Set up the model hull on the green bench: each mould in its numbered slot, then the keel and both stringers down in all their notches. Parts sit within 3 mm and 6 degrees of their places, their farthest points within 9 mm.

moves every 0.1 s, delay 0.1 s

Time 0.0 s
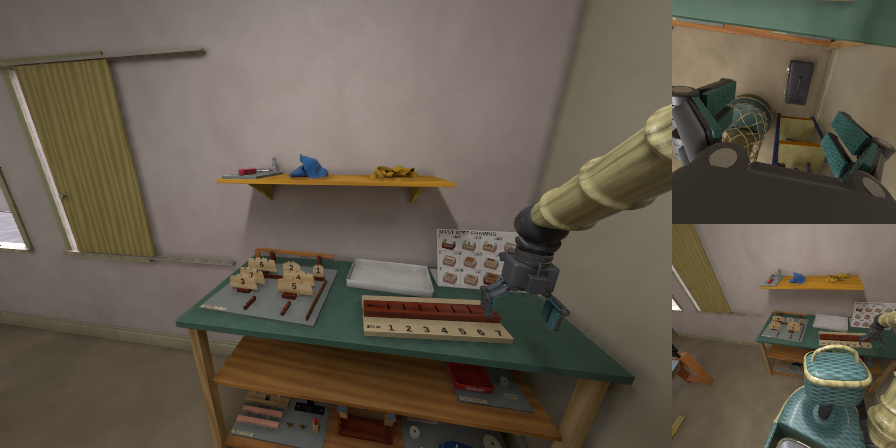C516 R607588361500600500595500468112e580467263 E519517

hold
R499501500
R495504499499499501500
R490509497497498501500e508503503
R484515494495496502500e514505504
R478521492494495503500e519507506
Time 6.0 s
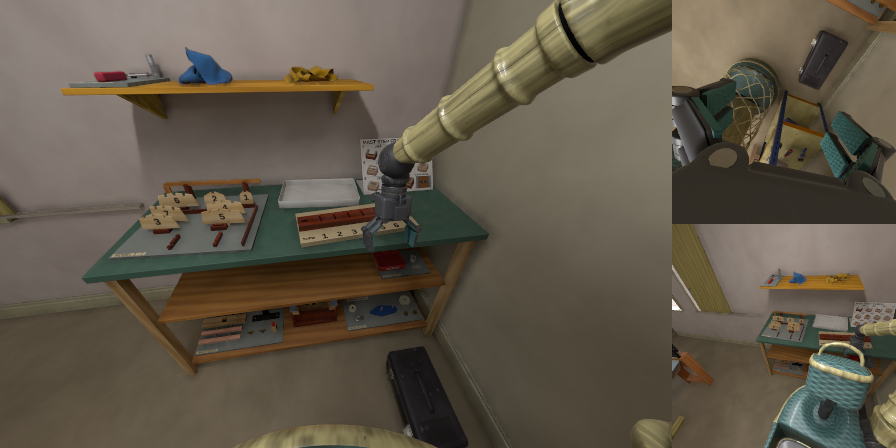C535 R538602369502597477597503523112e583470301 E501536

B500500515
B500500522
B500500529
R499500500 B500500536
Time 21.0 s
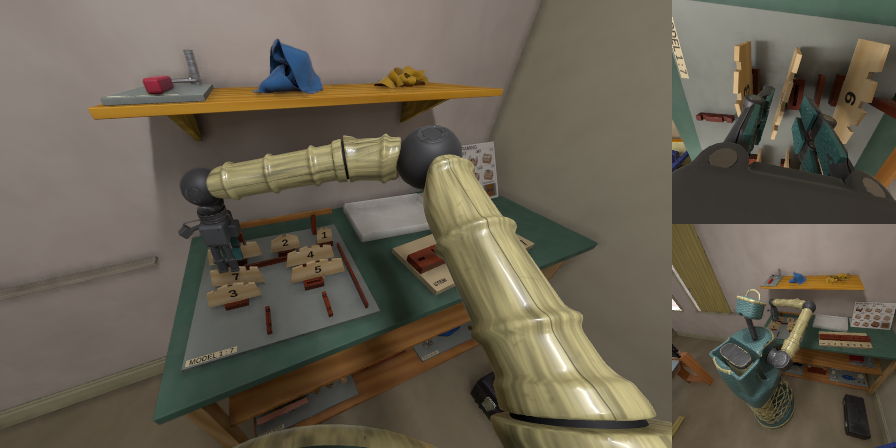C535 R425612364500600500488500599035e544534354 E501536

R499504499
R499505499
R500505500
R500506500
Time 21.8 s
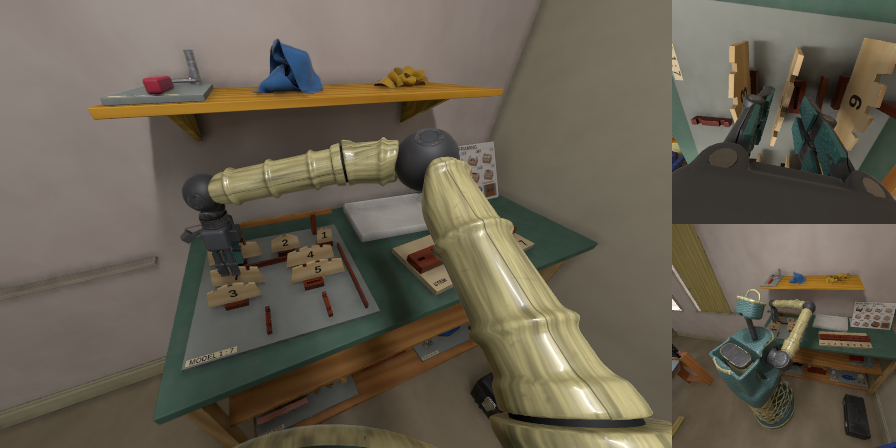C535 R425616364500600500488500599035e543536354 E501536

R500505499
R500505500
R500505500e501506502
R500506500
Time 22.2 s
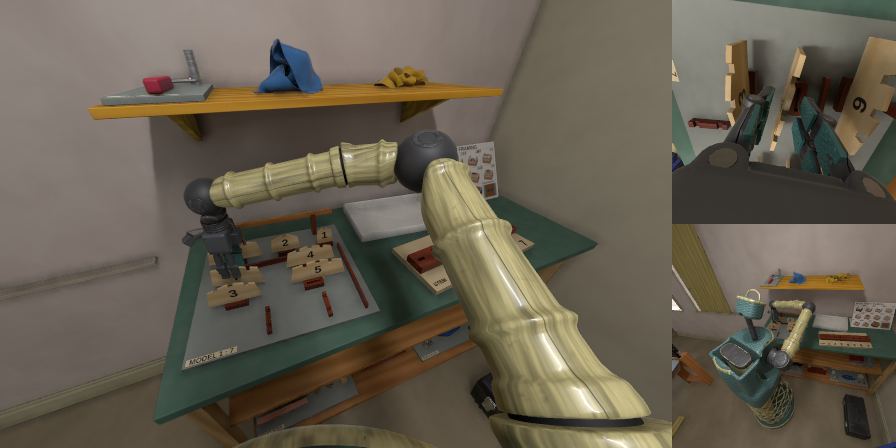C535 R425619364500600500488500599035e543536355 E501536

R500505500
R500503500
hold
R500500500500500500465
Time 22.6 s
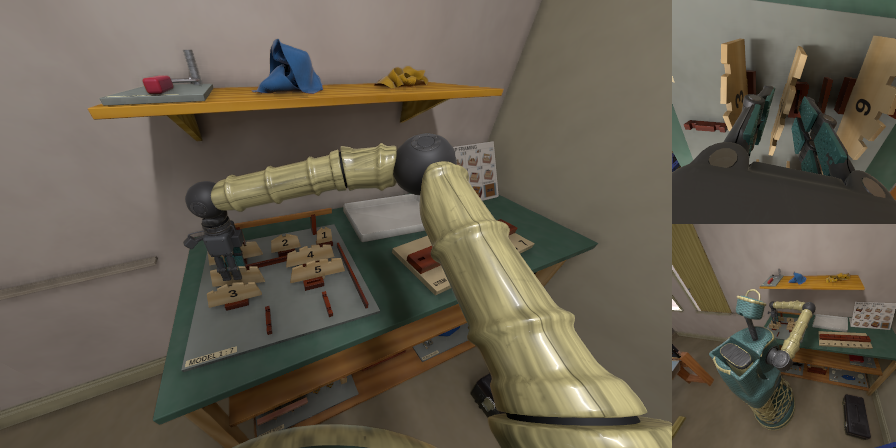C535 R425621364500600500488500599035e543538355 E501536

hold
hold
hold
hold
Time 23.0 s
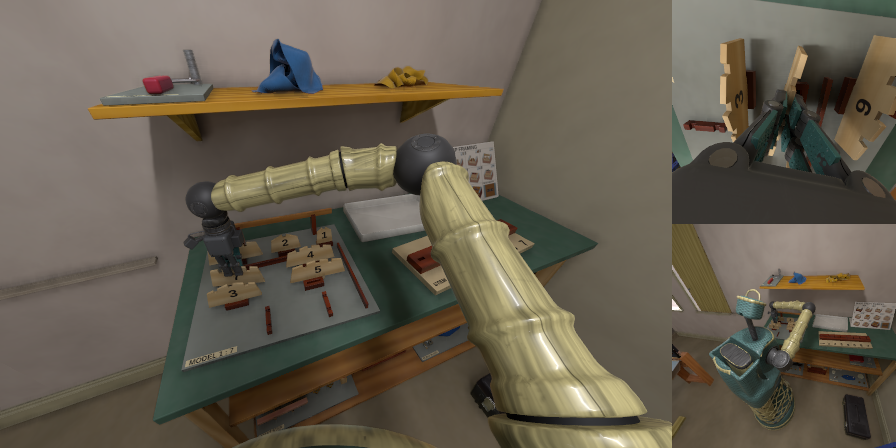C535 R425621364500600500488500599005e543538355 E501536

hold
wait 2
R500488499
R502476500
R511469503500501500500e514487497
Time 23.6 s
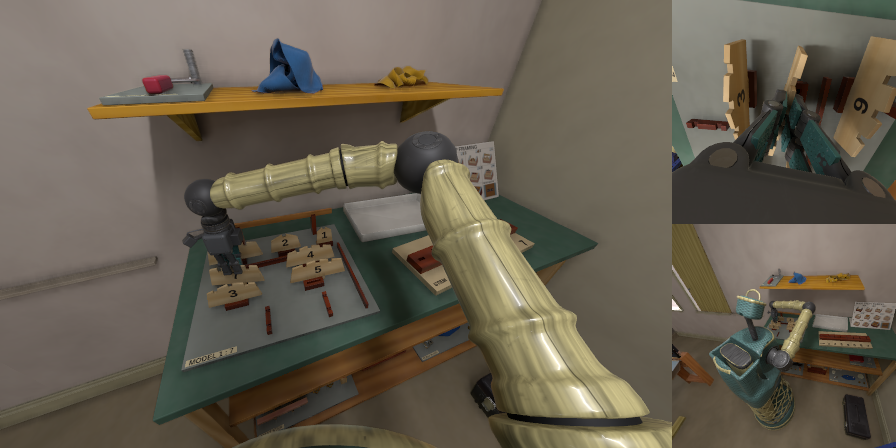C536 R425617363500600500488500599005e543537355 E501536

R522469506500503500500e525487497
R536474510500505500500e536485496
R546479513500506500500e544487496
R550484514500507500500e548491495
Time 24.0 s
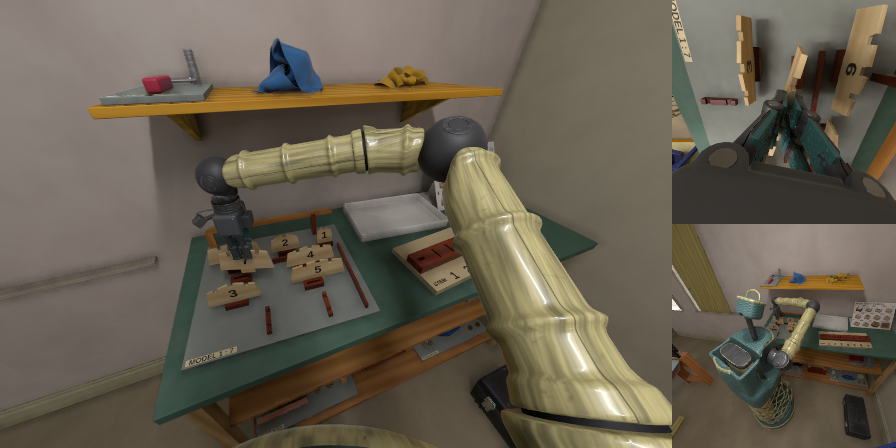C535 R437605367500600501493499600005e553530353 E501536

R552488515500508500500e548493494
R552490515499508499500e548495492
R552492514499507499500e546496491
R552495514500507499500e546499490
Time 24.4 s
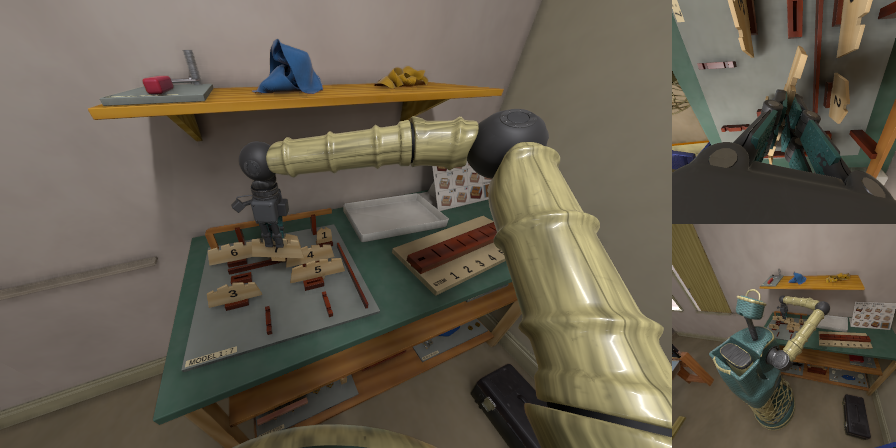C535 R459600374499600500505500600005e575527351 E501536

R553495515500508500500e546499488
R553496515500508500500e545500486
R552496515500508499500e543500485
R552498514500507499500e541502485
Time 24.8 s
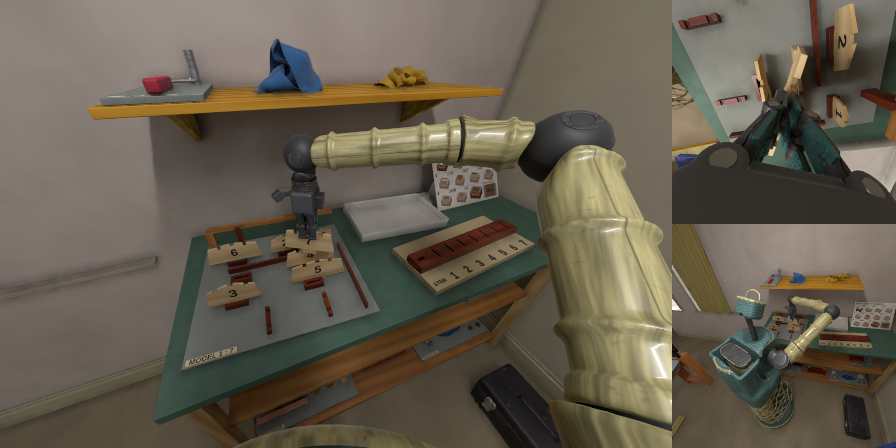C535 R483598380499600501516499599005e595527346 E501536

R553498515500507499500e541503483
R553499515500508499500e539504482
R552499514500508500500e536504482
R552499514500508500500e536505481
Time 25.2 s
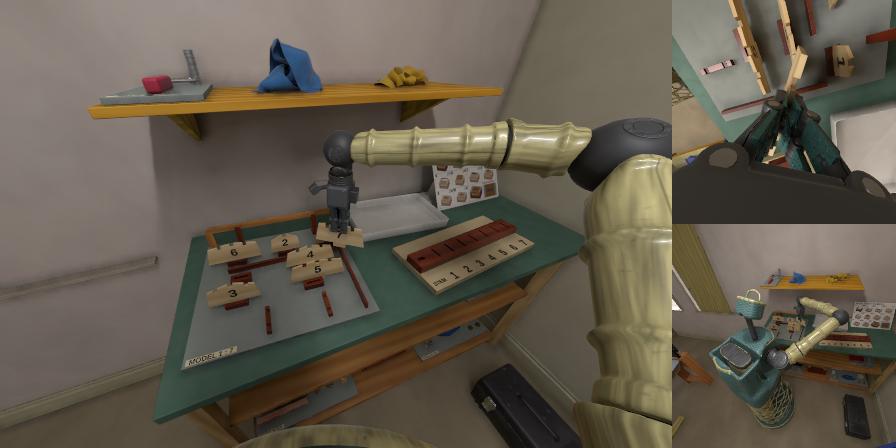C535 R506598387499600501528499596005e614528338 E501536

R552499515500508499500e534506481
R553499515500508499500e532507481
R552499515500507499500e530506480
R552500514500507500500e529507480
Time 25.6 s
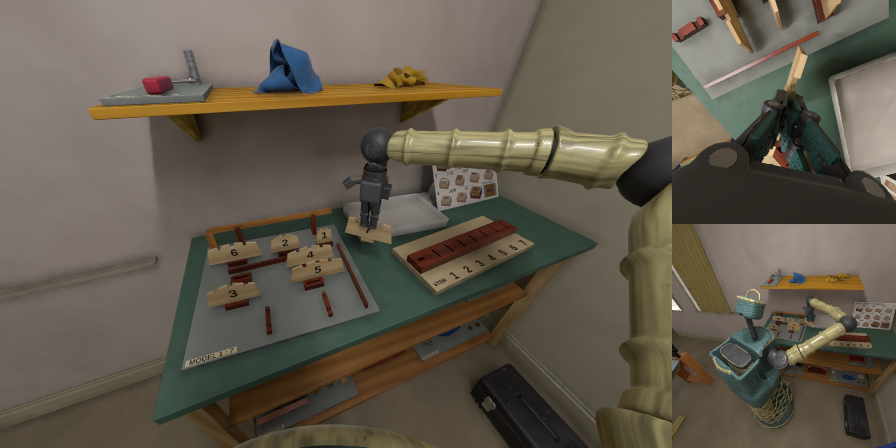C535 R529598394500600501539500592005e629532330 E501536

R552499514500508500500e527507480
R552499515500508499500e525507481
R552500515500508499500e523508482
R552500515500508499500e521507482
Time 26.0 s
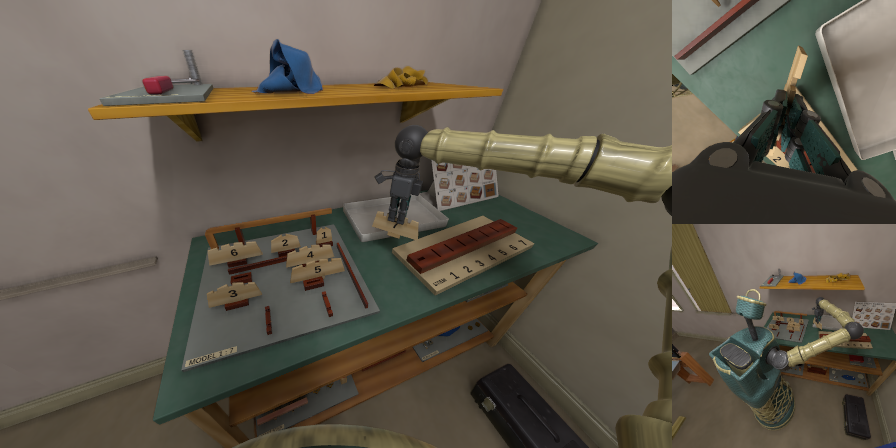C535 R552598400500600500549500587005e641535321 E501536

R552500515500507500500e520507482
R552500515501507500500e518507483
R552501514501508499500e516508485
R552500514500508499500e514508487
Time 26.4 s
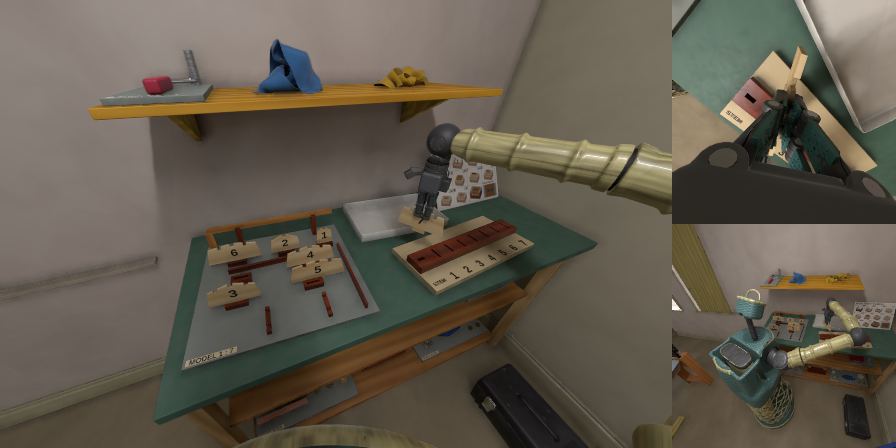C535 R575598407499600501559500581005e650538314 E501536

R552500515500508499500e512507488
R552500515500508499500e510506490
R552500515500508499500e509506491
R552500514500508500500e508505492
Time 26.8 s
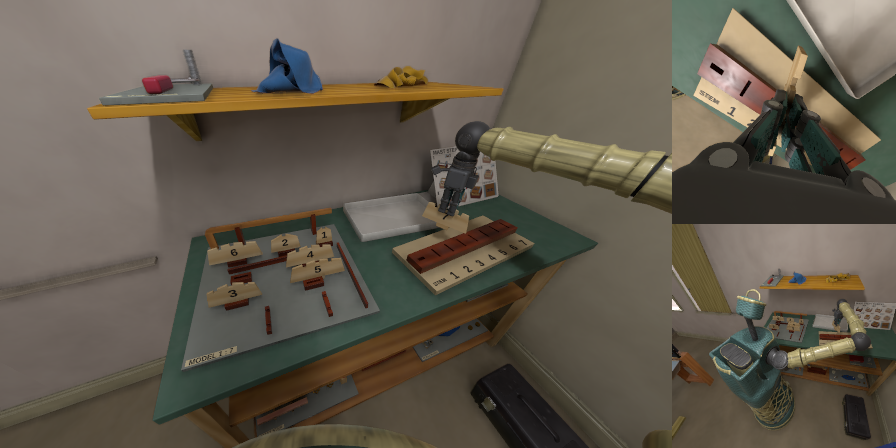C535 R598598414500600500568500573005e656542308 E501536

R552500514501507499500e507505493
R552499515501507499500e505505495
R552499515501508499500e503504498
R552499515500508499500e501504500
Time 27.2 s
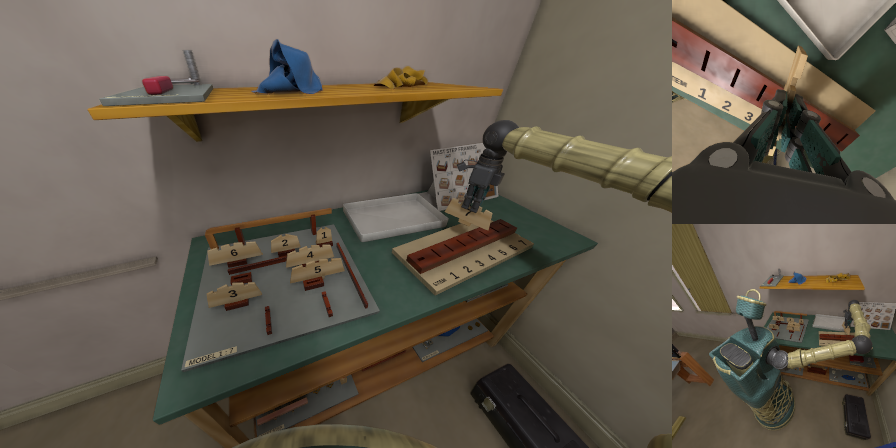C535 R621598420500600500576500565005e659544305 E501536

R552499515500508499500e499503502
R551500515500508499500e497503505
R552500515501508499500e496503507
R552502515501507499500e494504511
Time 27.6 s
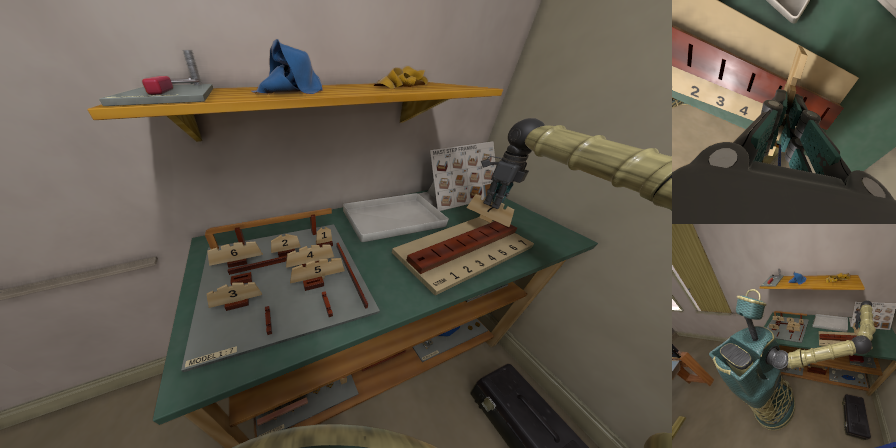C535 R645598427500600500583500555005e659546307 E501536

R550505515501507499500e492506514
R544512514500507499500e491510514
R535518511500505499500
R522520507501503499500
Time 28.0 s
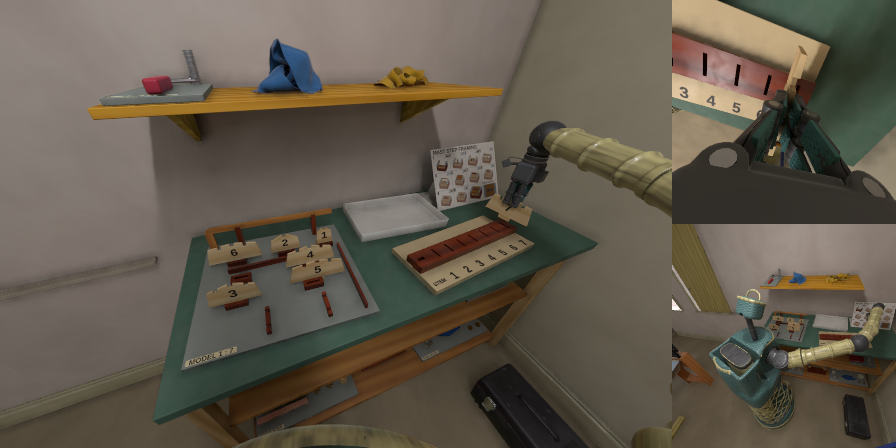C535 R666602433499600500589501546005e655549312 E501536

R509518503
R501510501501501499500
R498502500
hold
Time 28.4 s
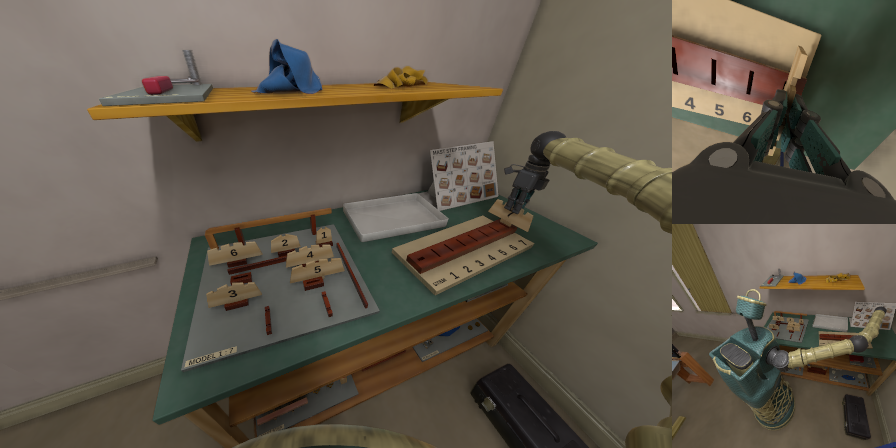C535 R670609434500600501590499544005e655552314 E501536

hold
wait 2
R498498500
R497498500
hold
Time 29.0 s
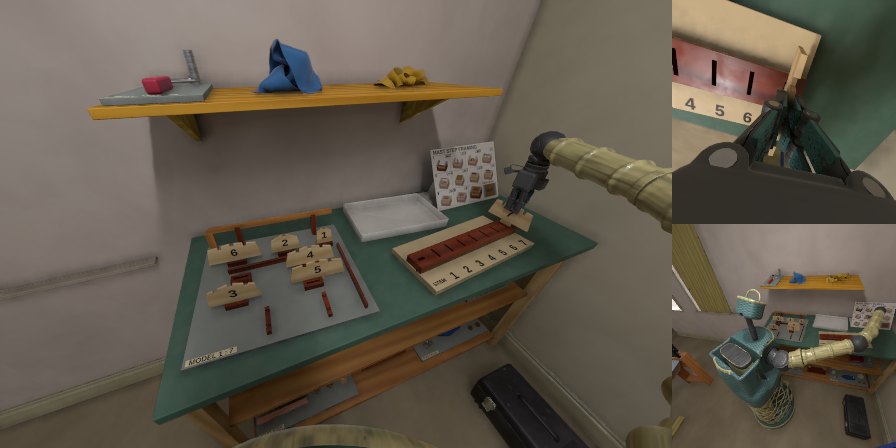C535 R670609434500600501590499544005e655552314 E501536

hold
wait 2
R500501500499500500500
R500502501
R499504501
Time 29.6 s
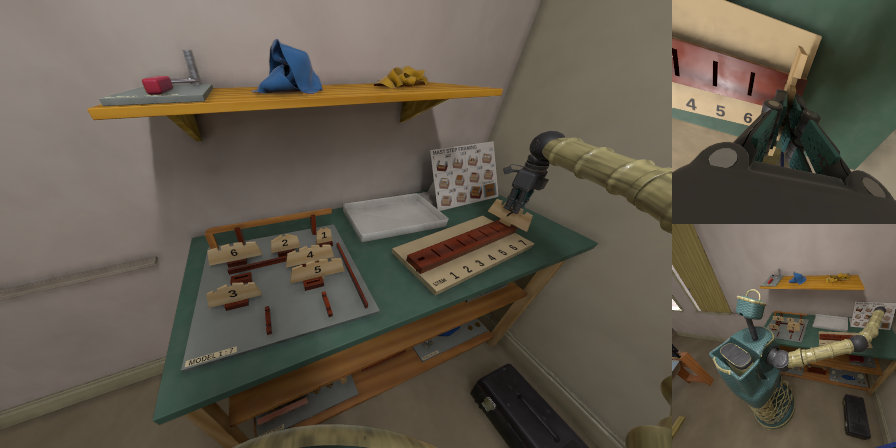C535 R670609434500600501590500544005e654552314 E501536

R499504499
R499504499
R500504499
R499505500
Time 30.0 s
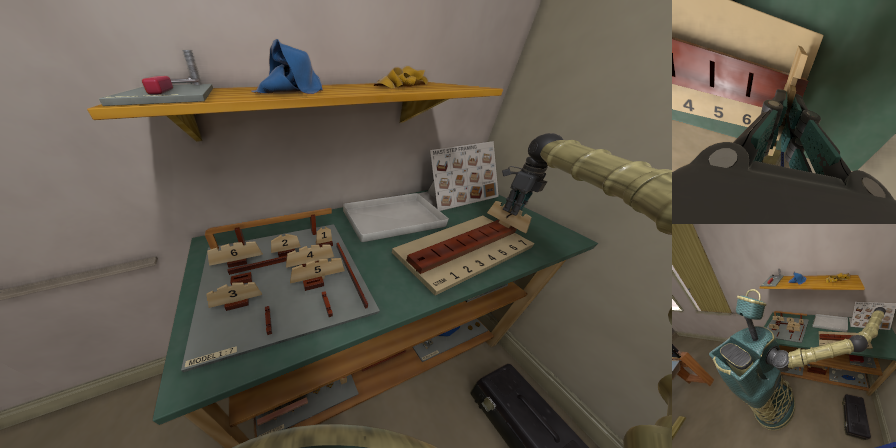C535 R670611435500600500590500544005e654553315 E501536

R499505500
R499505499
R499505499
R499505500
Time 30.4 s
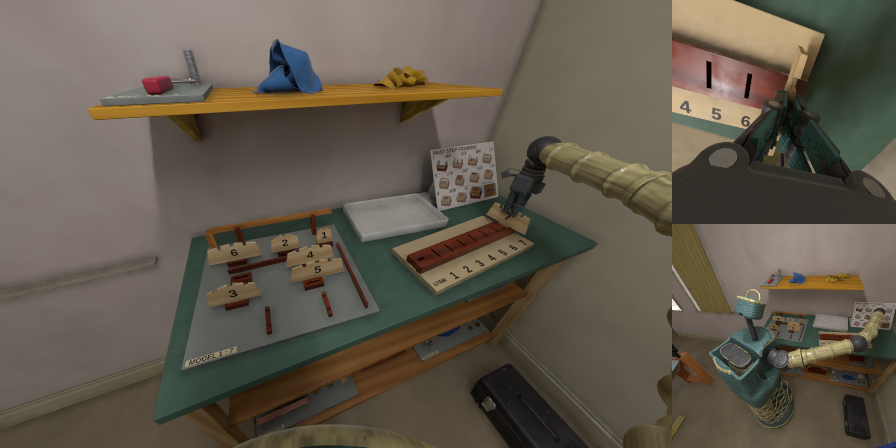C535 R670613435500600500590499544005e654553315 E501536

R499505500
R499505500
R499506499
R499509500
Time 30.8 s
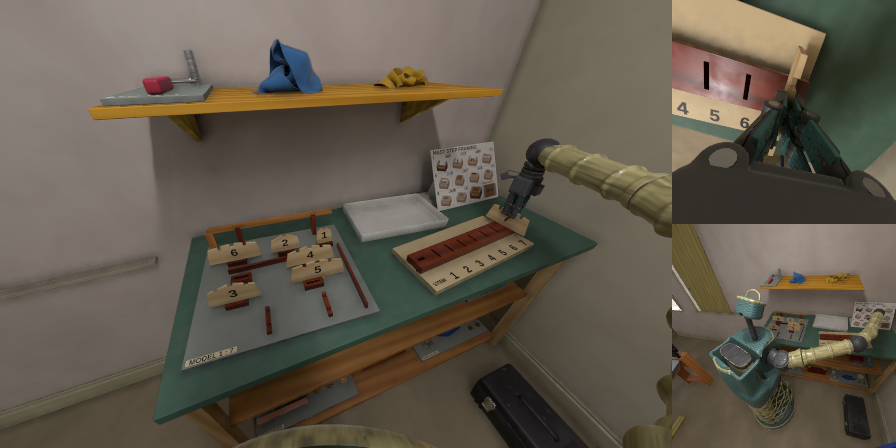C535 R670614435501600500590499544005e655554315 E501536

R500511500
R500513500
R500501501500500500500
hold
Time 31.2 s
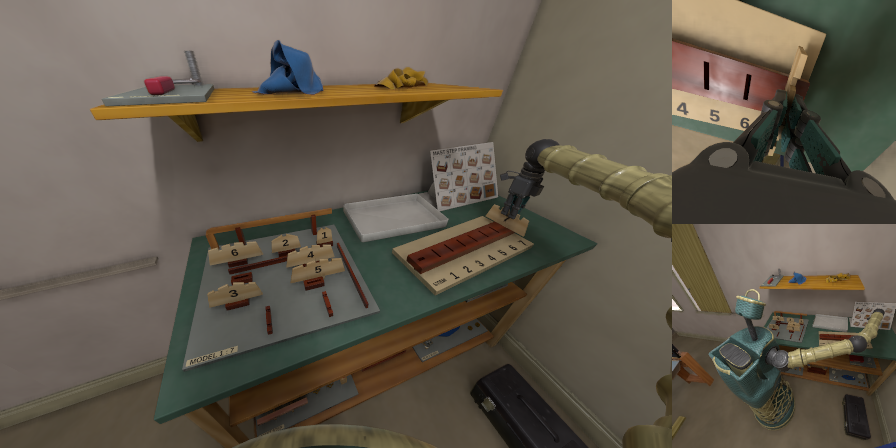C535 R670615435501600501590499544005e655554316 E501536

hold
hold
hold
hold
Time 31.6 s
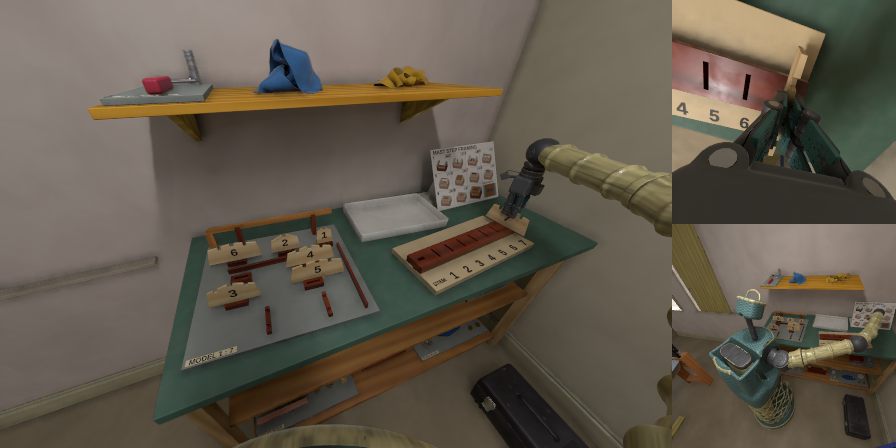C535 R670614435501600501590499544005e654554315 E501536

R500500500
hold
hold
R499500500
R499499500
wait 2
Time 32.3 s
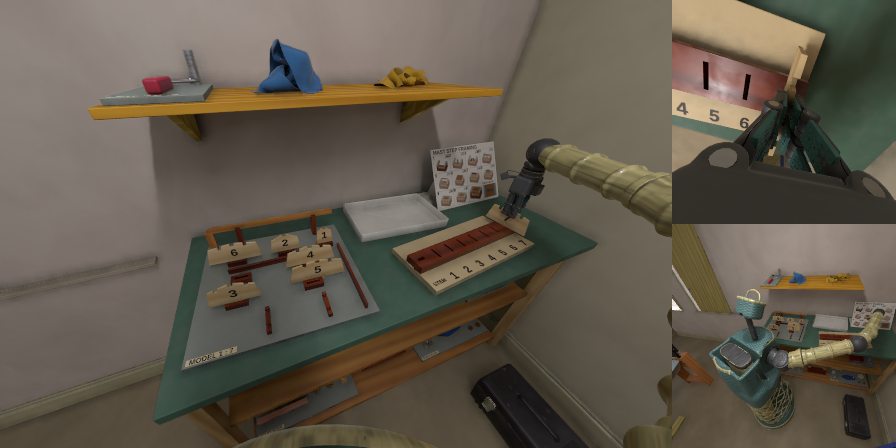C535 R670614435501600501590499544005e654554315 E501536

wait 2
R499499500500500500510
hold
R499499500500500500523
hold
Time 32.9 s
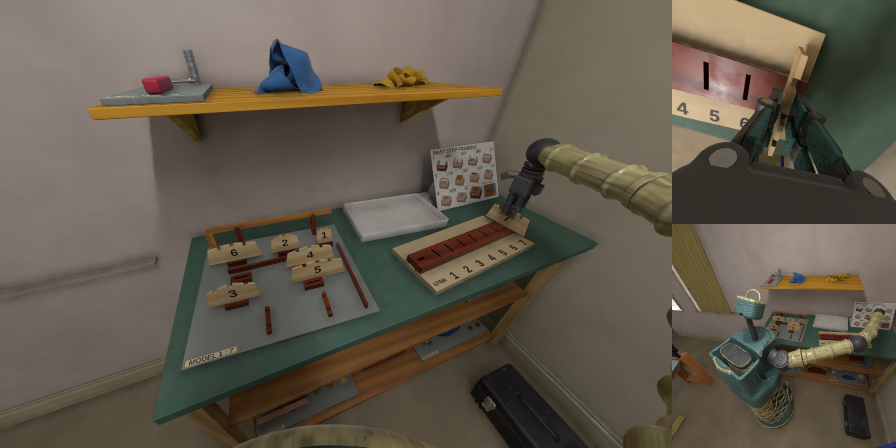C535 R670614435500600500590499544019e654554315 E501536

hold
hold
R499494499
R499484499
R494475498500499500500
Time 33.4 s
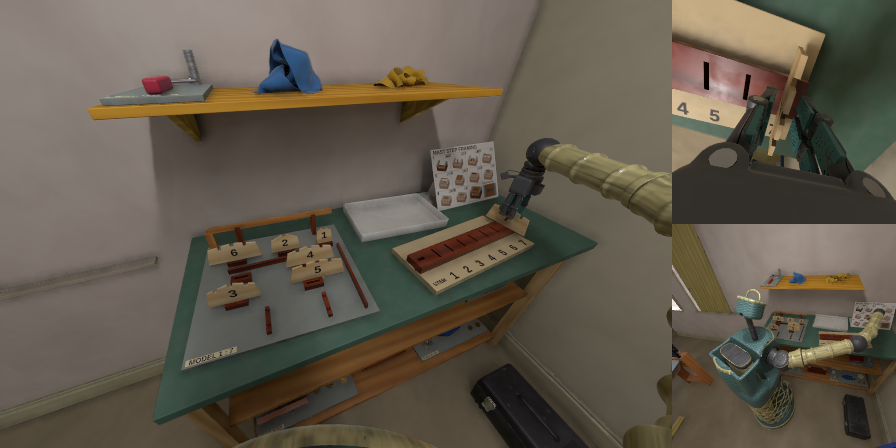C535 R670614435500600500590500544030e654553315 E501536

R485471497500498500500
R471473495500496500500
R456479492500493500500e505489490
R444486490500491500500e506493490
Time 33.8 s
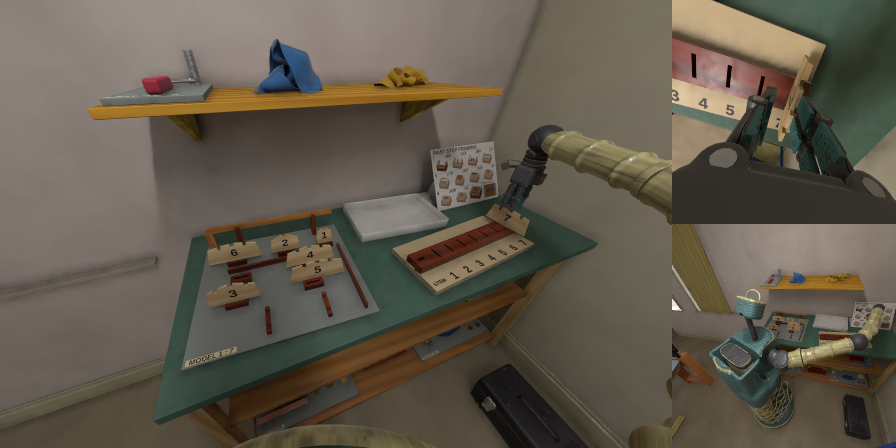C535 R663603434500600501588500547030e654547313 E501536

R439493490500490500500e504494492
R437498490499490500506e500494497
R436500490499490500500e498495500
R436501489499490501500e496495503
